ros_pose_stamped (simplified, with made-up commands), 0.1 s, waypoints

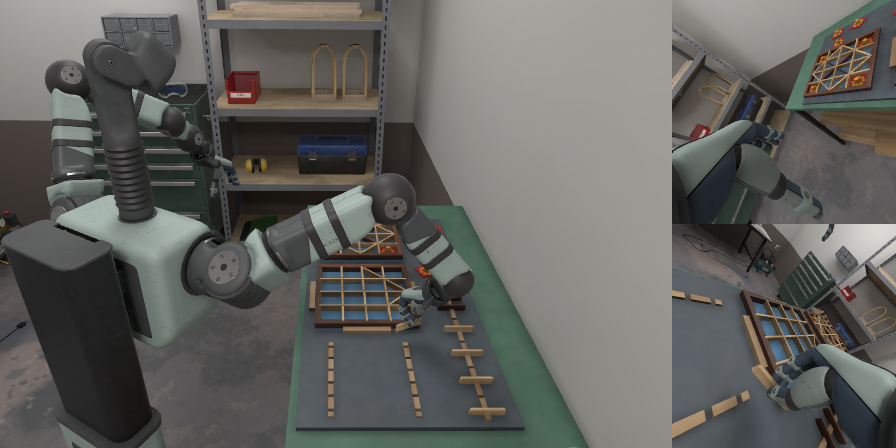R 411 -422 77, -5 5 -100, 51 86 2, 2, tips 13 31 105, 19 46 106, 6 46 105, -8 35 48. L 482 183 253, 0 0 -100, -100 0 0, 81, tips 13 10 103, 18 -89 104, 3 -89 105, -11 -90 102. Base. Camera -457 -706 834, 76 43 -48, 49 -87 1
right_pose: {position: {x: 0.4108, y: -0.4224, z: 0.0768}, orientation: {x: -0.263, y: -0.964, z: -0.018, w: 0.028}}
right_gripper: {position: 0.0020}
right_thumb: {thumb_x: 0.0127, thumb_y: 0.0313, thumb_z: 0.1048}
right_index: {index_x: 0.0194, index_y: 0.0463, index_z: 0.1055}
right_middle: {middle_x: 0.0057, middle_y: 0.0456, middle_z: 0.1054}
right_ring: {ring_x: -0.0083, ring_y: 0.0355, ring_z: 0.0481}
left_pose: {position: {x: 0.4825, y: 0.1833, z: 0.2534}, orientation: {x: -0.707, y: 0.707, z: 0.001, w: 0.000}}
left_gripper: {position: 0.0806}
left_thumb: {thumb_x: 0.0126, thumb_y: 0.0103, thumb_z: 0.1033}
left_index: {index_x: 0.0178, index_y: -0.0890, index_z: 0.1043}
left_middle: {middle_x: 0.0034, middle_y: -0.0895, middle_z: 0.1053}
left_ring: {ring_x: -0.0106, ring_y: -0.0901, ring_z: 0.1021}
base: {forward: 0.0000, left: 0.0000, turn_left: 0.000}

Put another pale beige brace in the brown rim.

right_pose: {position: {x: 0.4402, y: -0.3496, z: 0.0751}, orientation: {x: -0.172, y: -0.984, z: -0.025, w: 0.038}}
right_gripper: {position: 0.0000}
right_thumb: {thumb_x: 0.0138, thumb_y: 0.0393, thumb_z: 0.1017}
right_index: {index_x: 0.0191, index_y: 0.0425, index_z: 0.1038}
right_middle: {middle_x: 0.0051, middle_y: 0.0418, middle_z: 0.1033}
right_ring: {ring_x: -0.0083, ring_y: 0.0355, ring_z: 0.0480}
left_pose: {position: {x: 0.4824, y: 0.1833, z: 0.2534}, orientation: {x: -0.707, y: 0.707, z: 0.001, w: 0.000}}
base: {forward: 0.0000, left: 0.0001, turn_left: 0.000}
